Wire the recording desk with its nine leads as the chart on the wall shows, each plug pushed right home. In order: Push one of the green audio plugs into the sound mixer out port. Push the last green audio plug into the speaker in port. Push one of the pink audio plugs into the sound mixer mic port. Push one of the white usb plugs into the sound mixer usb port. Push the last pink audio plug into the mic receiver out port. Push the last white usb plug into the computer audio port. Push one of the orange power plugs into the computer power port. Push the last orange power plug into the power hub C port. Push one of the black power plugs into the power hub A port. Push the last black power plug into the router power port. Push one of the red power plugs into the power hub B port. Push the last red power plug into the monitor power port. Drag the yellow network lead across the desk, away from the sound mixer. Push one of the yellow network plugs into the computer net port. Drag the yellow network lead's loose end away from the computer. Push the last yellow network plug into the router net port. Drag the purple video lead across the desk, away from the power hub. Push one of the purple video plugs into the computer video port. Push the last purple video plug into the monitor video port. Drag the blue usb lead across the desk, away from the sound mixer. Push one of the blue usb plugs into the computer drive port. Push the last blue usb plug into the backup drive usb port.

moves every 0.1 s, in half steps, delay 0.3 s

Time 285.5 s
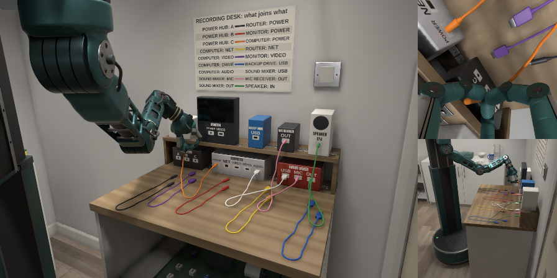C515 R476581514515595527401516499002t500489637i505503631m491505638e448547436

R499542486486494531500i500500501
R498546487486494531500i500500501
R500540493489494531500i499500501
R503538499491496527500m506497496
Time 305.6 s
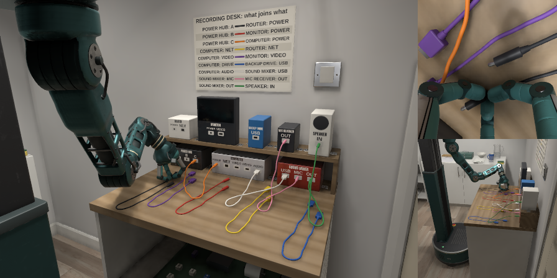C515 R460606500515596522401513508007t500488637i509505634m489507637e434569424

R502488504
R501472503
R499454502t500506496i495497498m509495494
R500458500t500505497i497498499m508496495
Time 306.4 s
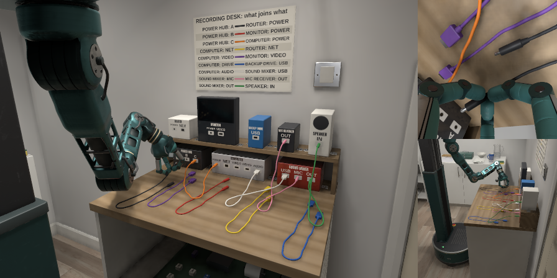C515 R460598500518595527402516508007t500488637i509505635m489506637e433569424

R494472506493498503500
R486432515486494508500
R474428540479490511500
R463460566476490513500
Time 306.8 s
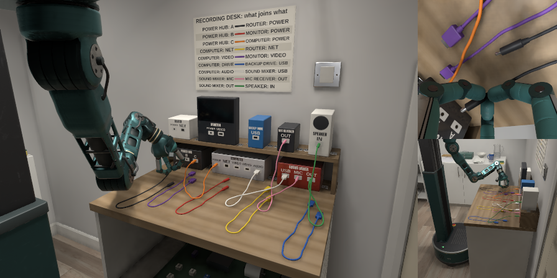C515 R460598500518595527402516508006t500488637i509505635m489506637e433569424

R467504576477490512500
R487540565482492510500
R505556547489494507500t500507496i495497497m509495494
R515552534494498506500t500507495i494497496m510494493
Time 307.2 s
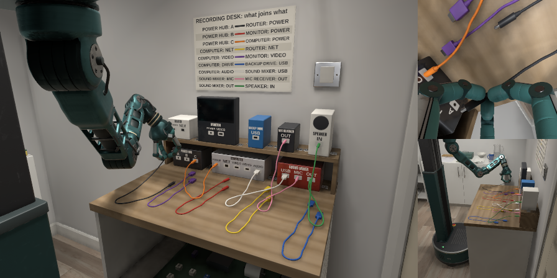C515 R453587511508599512400508499006t500488637i509505635m489506637e433555443

R518540532t500508495
R518530532i494496495m511494492
R514518527
R506508513
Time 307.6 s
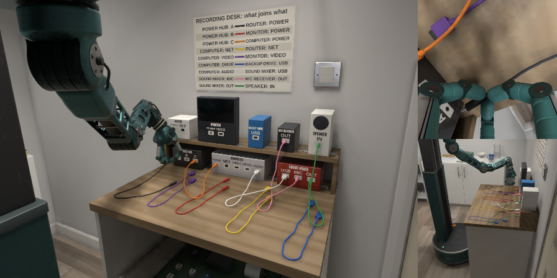C515 R455598519503600505400504496006t500488637i508505635m489506637e435546450

Rt500507495i495497496m509495493
Rt500506496i496498497m508495494
hold
hold
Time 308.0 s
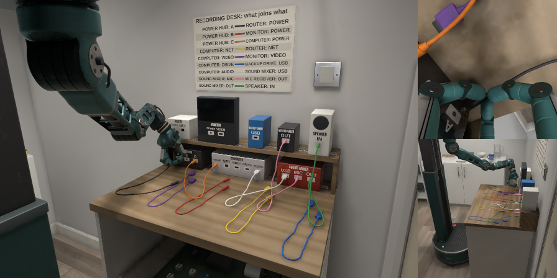C515 R457600523503600506400504497006t500488637i508505635m489506637e436542453

R502502504
R505502508
R506500510
R504500509
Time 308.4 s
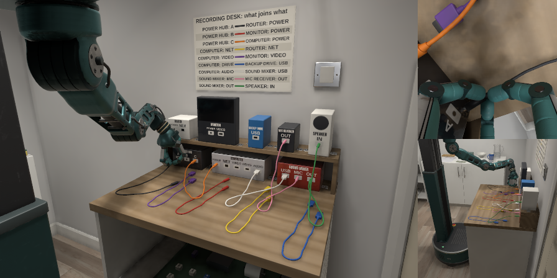C515 R457600523504600506400504497006t500488637i508505635m489506637e436542453

R505502508
R505500508
R505500508
R505500508t500507495i495497496m509495493
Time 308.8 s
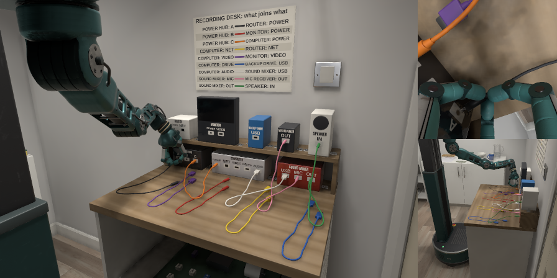C515 R458600525504600506400504497006t500488637i508505635m489506637e436539455

Ri494497496m510494493
Rt500508495i494496495m511494492
hold
R502498504496498502500
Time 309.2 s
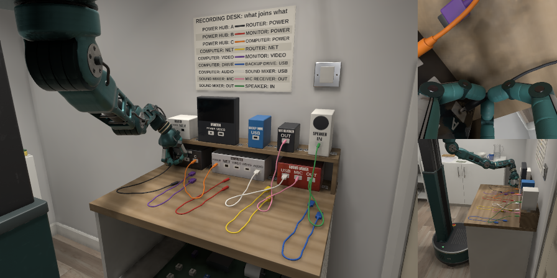C515 R458600525504600507400505497006t500488637i508505635m489506637e436538455

hold
hold
R504496505497500501500
R504494505500500500500
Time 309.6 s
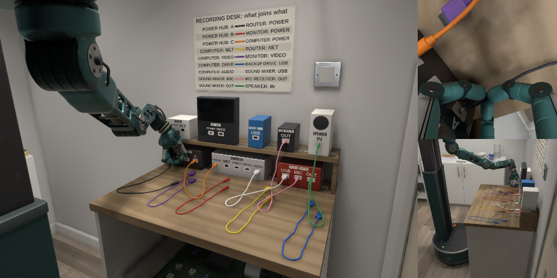C515 R458600526504600508400505496006t500488637i508505635m489506637e436539455

R503492502503500499500
R503490502503500499500
R503488502504500498500
R502486504505500496500
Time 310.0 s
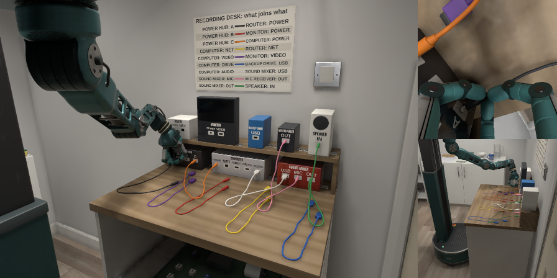C515 R458600526505599510400506496006t500488637i508505635m489506638e436540454

R502486504507500497500
R501488505508500498500
hold
R503492507504500498500
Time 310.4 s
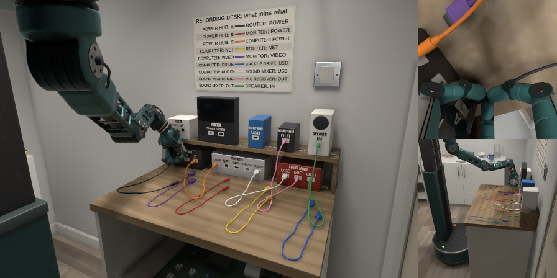C515 R458599526507599512400507496006t500488638i508505634m489507638e436543452

hold
hold
Rt500511492i491495494m514492488
Rt500517486i483490486m522487479
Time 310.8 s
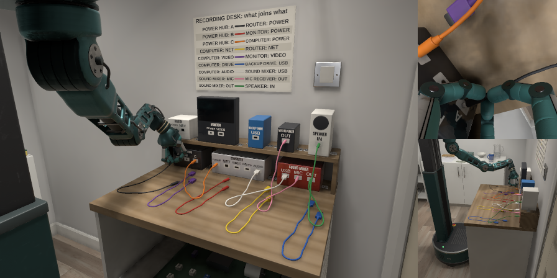C515 R458598526508599514400508496006t500488638i508505634m489507638e435545451

Rt500523479i477487477m528484468
Ri476486476m529483467
Rt500523479
Rt500520483i480489481m526485473
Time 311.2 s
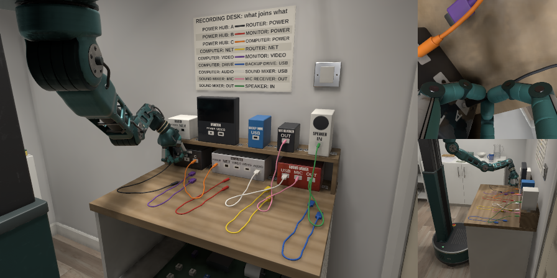C515 R458598526508599514400508496005t500489638i508505633m489506638e435545451

Rt500520482i480488480m526485471
hold
R506496510t500520482i480489481m526485472
R506494513
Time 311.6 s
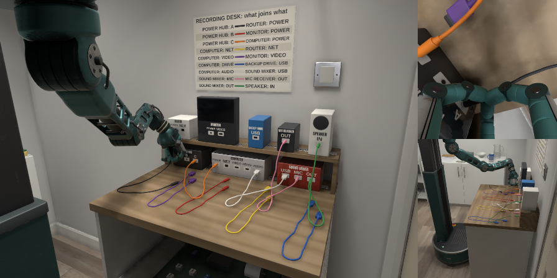C515 R458598525508599514400509496000t500492636i504503632m492505637e435545451

Rt500520481i480488479m527485470
Rt500520482i480488481m526485472
Rt500518484i482490483m524486475
Rt500517485i483490485m523487477
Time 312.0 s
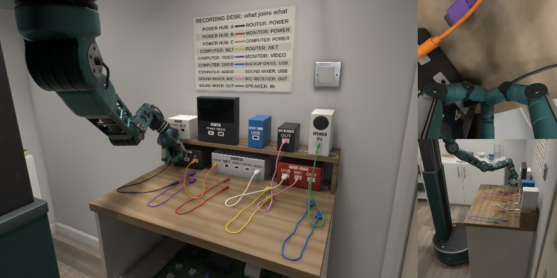C515 R458598525508599514400509496000t500492637i504503632m492505637e435545451

Rt500516486i484491486m522487478
R508494514t500514488i487492489m519489482
R509492517t500512491i490494493m516490486
R509490520t500510493i493496495m513492489
R511490521t500507495i496498498m510494492
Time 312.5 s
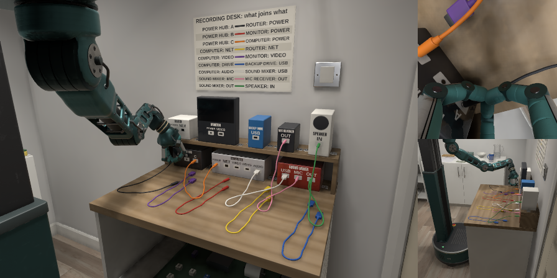C515 R458598525508599514400509496000t500492637i504502633m492505638e435545451

R512494519t500505497i499499501m507496495
R508500514
R506498513
Ri499499500
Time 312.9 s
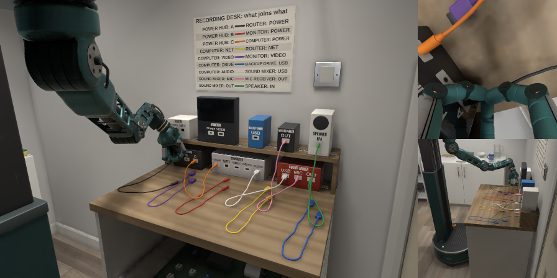C515 R459598526508599514400509496000t500491638i504502633m492505638e435543452

hold
hold
R507496509
R504496505
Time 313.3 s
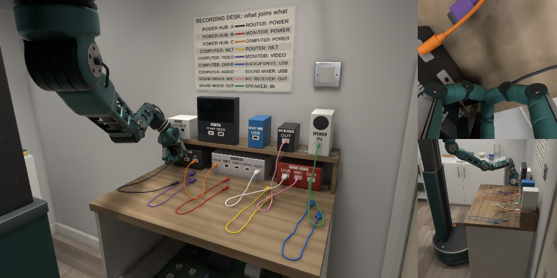C515 R459598526508599514400509496000t500491638i504503633m491505638e435543452

R502498501
R498498499
R499498497
hold
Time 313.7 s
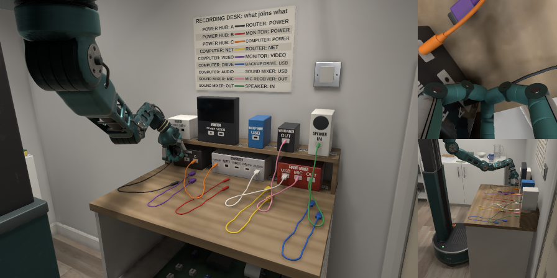C515 R459597526508599515400509496000t500491638i504502633m491505639e435545451

hold
R498498499
hold
Rt500505496i499500500m506496494
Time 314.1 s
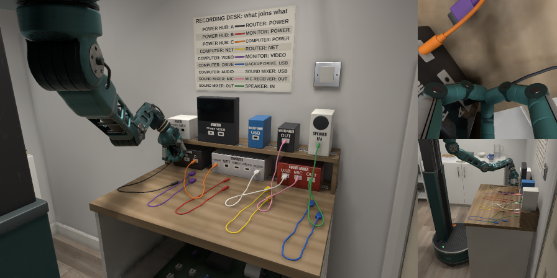C515 R459597526508598515400509497000t500491639i504503634m491505639e435545451

R501498498t500499497i504502501m501499496
Rt500494498i509505502m496503497
Rt500492499i510506503m494503498
R500500500t500493499i511506504m494503498
Rt500497500i508505503m496502500
Ri506504502m499501500
